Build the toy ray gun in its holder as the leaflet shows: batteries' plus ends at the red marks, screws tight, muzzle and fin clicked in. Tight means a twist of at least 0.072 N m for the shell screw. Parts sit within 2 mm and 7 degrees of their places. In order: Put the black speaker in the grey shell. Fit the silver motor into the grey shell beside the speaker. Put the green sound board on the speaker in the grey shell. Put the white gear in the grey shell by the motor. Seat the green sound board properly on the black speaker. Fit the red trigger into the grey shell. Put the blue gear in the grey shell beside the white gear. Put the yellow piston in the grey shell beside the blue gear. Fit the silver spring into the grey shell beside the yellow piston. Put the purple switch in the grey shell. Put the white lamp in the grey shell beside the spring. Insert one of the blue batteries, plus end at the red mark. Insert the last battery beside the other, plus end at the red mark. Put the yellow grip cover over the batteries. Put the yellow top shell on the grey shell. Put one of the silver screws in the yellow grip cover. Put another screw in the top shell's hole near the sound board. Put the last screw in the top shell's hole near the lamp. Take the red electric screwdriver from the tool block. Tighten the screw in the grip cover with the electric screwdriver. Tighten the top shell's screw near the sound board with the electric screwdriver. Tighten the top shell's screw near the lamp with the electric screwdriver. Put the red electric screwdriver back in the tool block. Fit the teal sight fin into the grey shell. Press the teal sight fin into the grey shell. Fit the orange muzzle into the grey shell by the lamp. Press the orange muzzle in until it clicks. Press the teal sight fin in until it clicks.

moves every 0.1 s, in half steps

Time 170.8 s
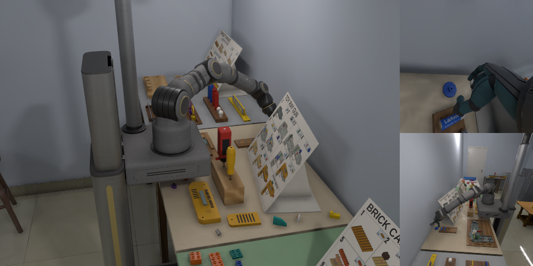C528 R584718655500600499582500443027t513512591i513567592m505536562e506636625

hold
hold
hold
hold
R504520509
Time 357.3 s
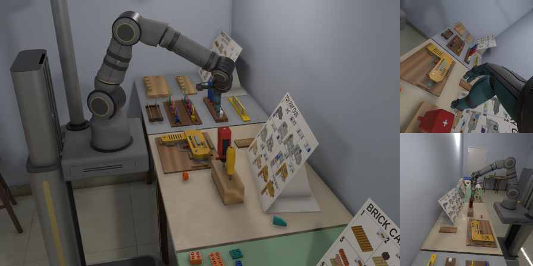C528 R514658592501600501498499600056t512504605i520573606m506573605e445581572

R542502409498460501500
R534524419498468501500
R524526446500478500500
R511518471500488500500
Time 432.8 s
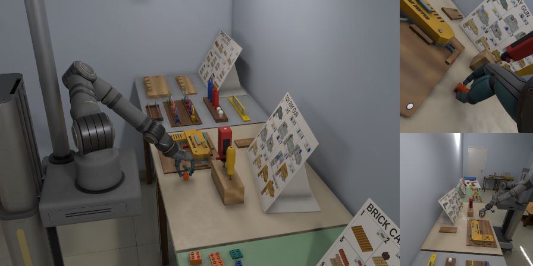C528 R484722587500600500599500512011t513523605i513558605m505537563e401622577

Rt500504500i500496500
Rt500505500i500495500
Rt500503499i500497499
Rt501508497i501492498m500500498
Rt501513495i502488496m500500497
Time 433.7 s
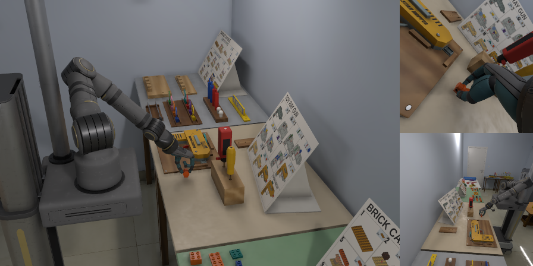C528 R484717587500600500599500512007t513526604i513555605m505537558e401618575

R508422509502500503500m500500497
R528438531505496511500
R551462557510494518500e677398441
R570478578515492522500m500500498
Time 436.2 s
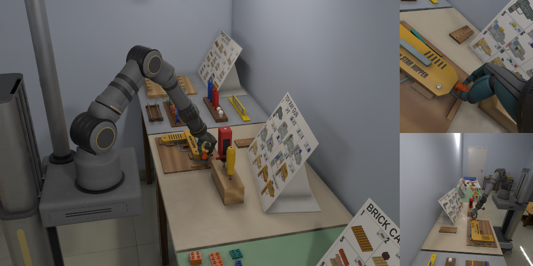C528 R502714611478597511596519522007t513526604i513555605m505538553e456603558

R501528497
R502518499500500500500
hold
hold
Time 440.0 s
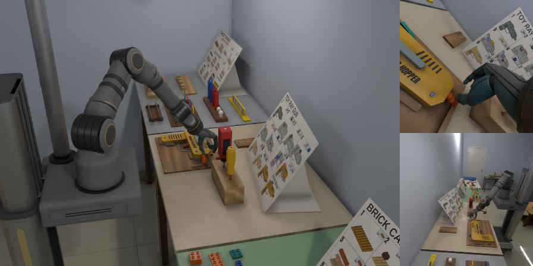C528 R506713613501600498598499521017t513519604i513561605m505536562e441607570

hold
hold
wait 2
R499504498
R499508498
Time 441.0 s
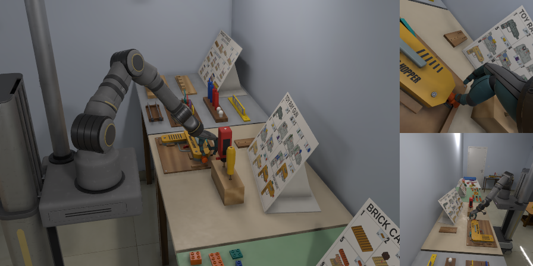C528 R507715613502600498598499521017t513519604i513561605m505536562e441609572

R499518498
R501522497
Rt499499501
hold
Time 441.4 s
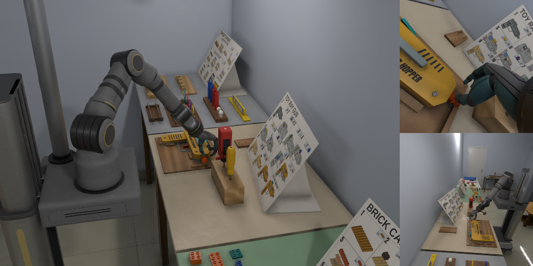C528 R506715613501600499598499521017t513519604i513561605m505536562e442610572

hold
R503500498
R503480498497502499500
R508468494499514498500t499498501
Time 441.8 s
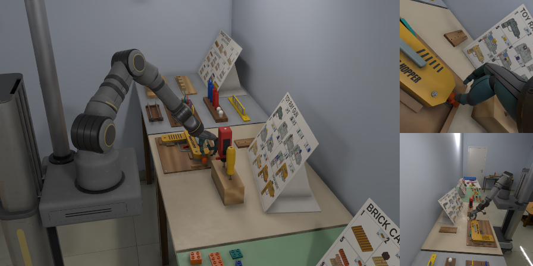C528 R506715613500600498598500520017t513519605i513561605m505536562e442609571

R512462489500526500500
R519472482502544499500
R526486478503556501500t501501499
R530494477503566501500
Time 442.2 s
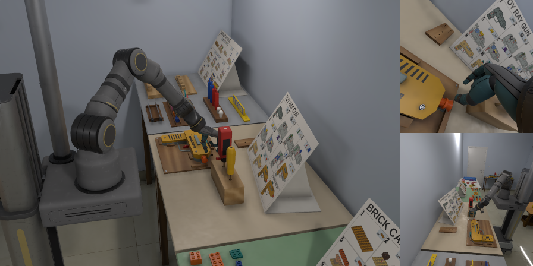C528 R510710610500600499600500495017t513518605i513561605m505536562e444607569

R532498476501568502500
R530498477501566502500
R526500478501560502500
R518500483502542499500
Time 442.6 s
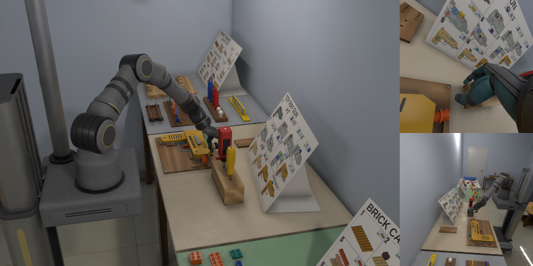C528 R514710607499600500593500462017t513519604i513561605m505536562e448612570

hold
hold
R502498499500502500500
R502498499
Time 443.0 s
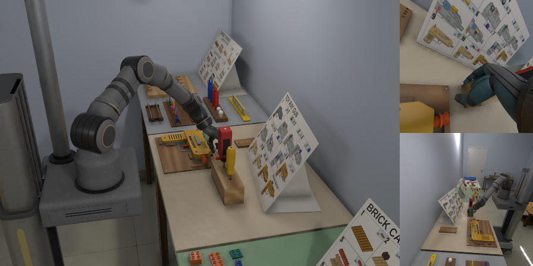C528 R515710606500600500588500453017t513519604i513561605m505536562e449614571

hold
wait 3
R503498498
hold
hold
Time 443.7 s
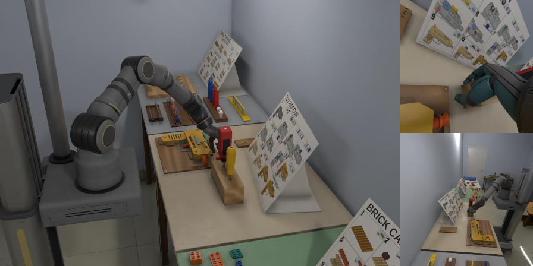C528 R516710606500600500588500453017t513519604i513561605m505536562e449614571

hold
B500501500
B500508501
B501521502
B502535502
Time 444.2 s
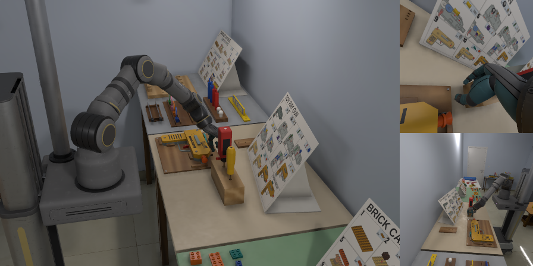C528 R515709610500600500588500453017t513519604i513561605m505536562e448614575

B502547503
B502554504
B502558504
B502557504
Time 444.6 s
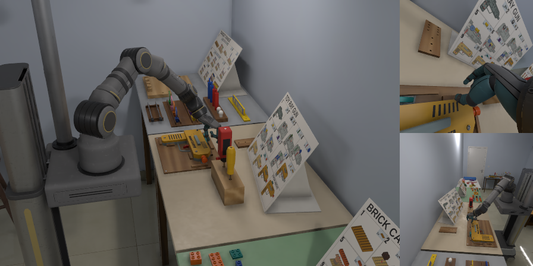C528 R510710634500600500589500454017t513519604i513561605m505536562e444614598

B502552503
R501498497 B502542503
B501529502
B501515501
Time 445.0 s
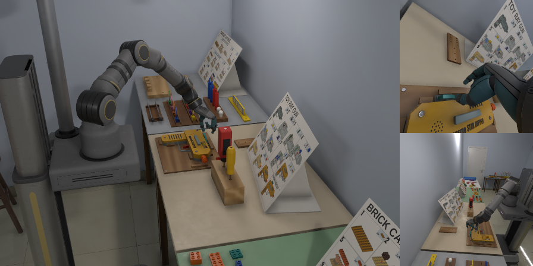C528 R506710653500600500589500455017t513519604i513561605m505536562e441614616

hold
hold
hold
hold
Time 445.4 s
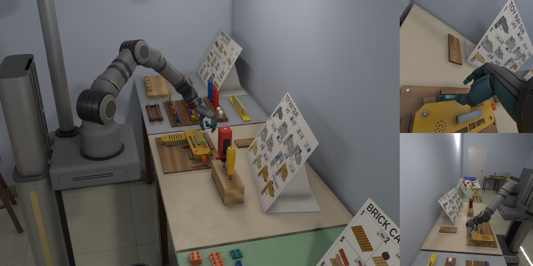C528 R506709654500600500589500455017t513519604i513561605m505536562e441614617

hold
hold
R509506492500502500500
R515510487500506500500
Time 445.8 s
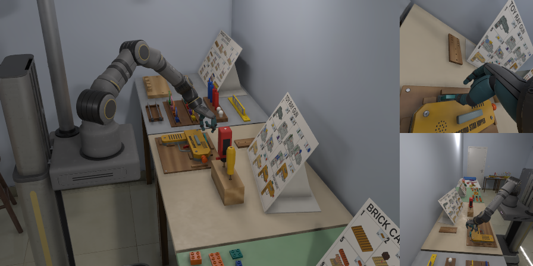C528 R507710654500600500589500455017t513519604i513561605m505536562e441614617

R515510487
hold
hold
hold
hold
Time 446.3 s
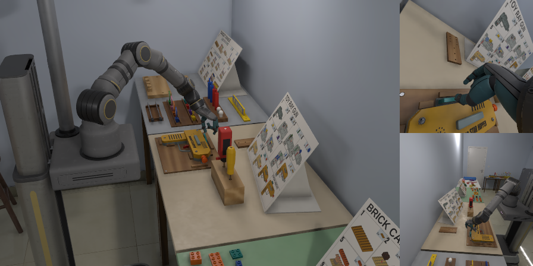C528 R508711653500600500588500453017t513519604i513561605m505536562e442615617

R501510497
R501520497
R501522497
R501518497
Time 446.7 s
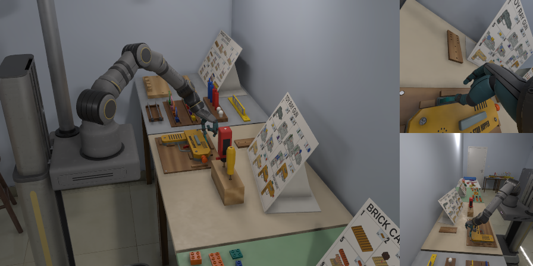C528 R508714652500600500588500453017t513519604i513561605m505536562e442617618

R501514497
R502512499
R502512499
R501514497
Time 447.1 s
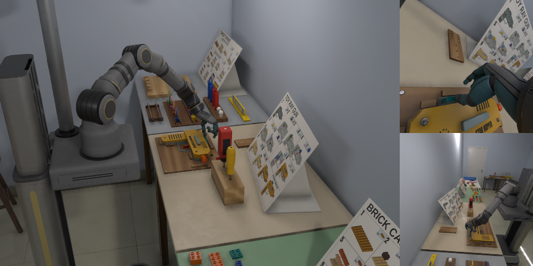C528 R509715652500600500588500453017t512519604i513561605m505536562e443618618

R501518497t500500501
R501520497
R501520497
hold
R499520496t501499501
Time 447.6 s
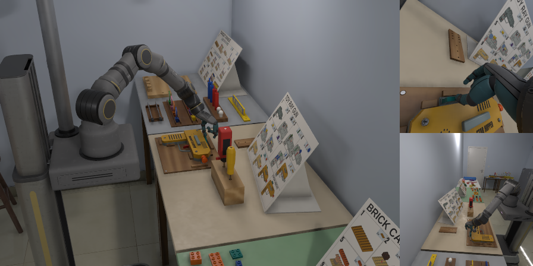C528 R509716653500600501588501453017t512519604i513561605m505536562e443618618

hold
hold
R499502496
R499486496
R499470498
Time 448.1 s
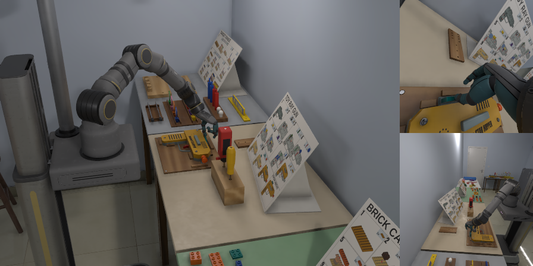C528 R509715652499600501588501453017t513518605i513561605m505536562e443618618

R499458498
R501464497
R501480497t500500499
hold
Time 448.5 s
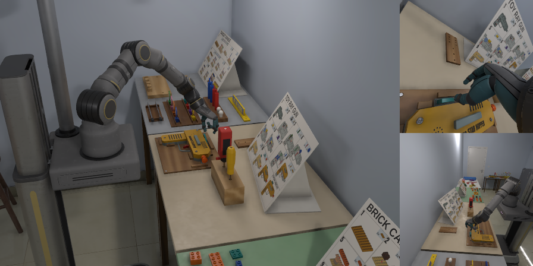C528 R508710652500600500588500453018t513518605i513561605m505536562e442614617

hold
hold
hold
R501502509500484500500
R501504519500468500500
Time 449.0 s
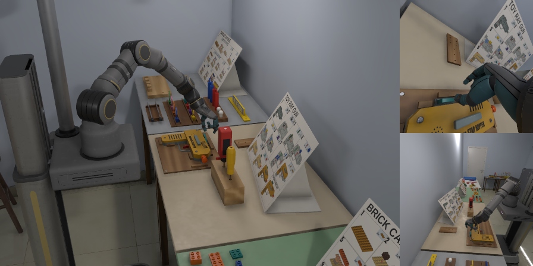C528 R508710653500600500590500457018t513518604i513561605m505536562e442614617

R499506527500456500500
R497508528500450500500
R499508530500450500500
R497508528500450500500
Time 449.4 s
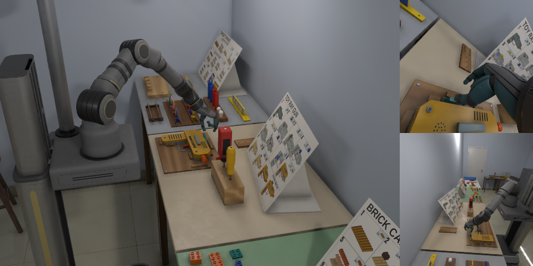C528 R508711657500600500598500480018t513518604i513561605m505536562e441613617

R499508530500450500500
R497508528503452501500
R497514521503462501500
R500520514501474502500
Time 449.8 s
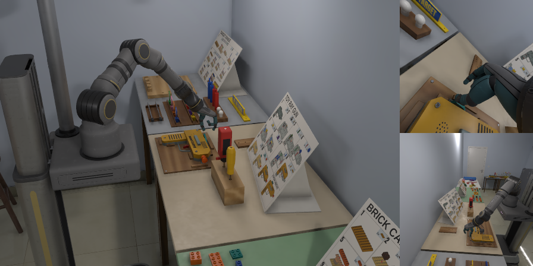C528 R508713662500600500600500507018t513518604i513561605m505536562e441613616

R502528506500486500500
R501530502
R501522497
R502512492
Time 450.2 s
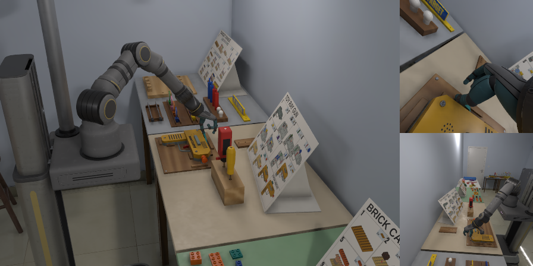C528 R508718663500600500599500513018t513518604i513561605m505536562e442616618

hold
R502500492
R503498493
R503498493
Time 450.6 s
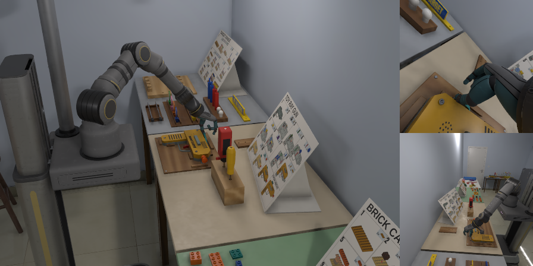C528 R508718662500600500599500513018t513518604i513561605m505536562e442616618

R503496493
hold
Rt499501500
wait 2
R501498494t498501500
hold
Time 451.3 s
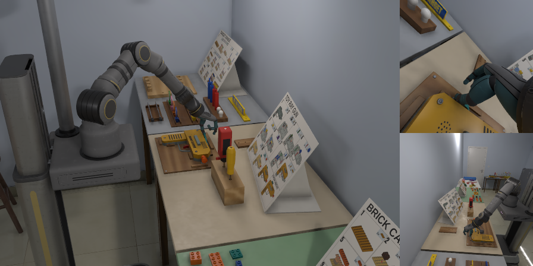C528 R508718662500600500599500513017t514518604i513561605m505536562e441615618

R501498494
R501498494t497501500
hold
Rt496500500
hold
Rt495500500
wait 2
R500498500t494499500
R499496506
